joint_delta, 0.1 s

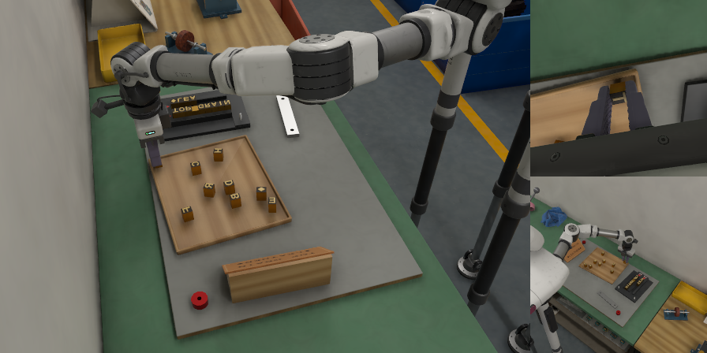R joints -27 98 106 75 78 76 -49, 845 -98 47, 0 -1 -100, 5 -100 1, 18. Torso joints 626. Base. Camera 822 780 772, -17 -71 -68, -96 26 -3

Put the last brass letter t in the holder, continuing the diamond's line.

R497516488504488515505482 B500500500
